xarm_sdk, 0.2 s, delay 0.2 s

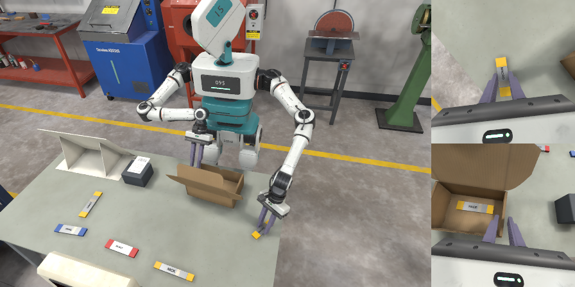R 454 -55 910, 52 -5 -86, -9 -100 0, 26. L 654 325 816, 29 -19 -94, -54 -84 0, 29. Base. Camera 1276 380 1869, -70 -27 -67, -30 95 -7
right.set_servo_cartesian([454.5, -54.7, 910.3, -179.8, -31.2, -5.4])
right.set_gripper_position(170)
left.set_servo_cartesian([653.9, 324.8, 815.7, 180.0, -20.2, -33.0])
left.set_gripper_position(195)
base.move(0.0, 0.0, 0.0)

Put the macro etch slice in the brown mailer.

right.set_servo_cartesian([454.4, -54.8, 910.7, -179.8, -31.2, -5.4])
left.set_servo_cartesian([654.2, 324.6, 890.1, 180.0, -20.4, -32.9])
left.set_gripper_position(0)
base.move(0.0, 0.1, 0.0)
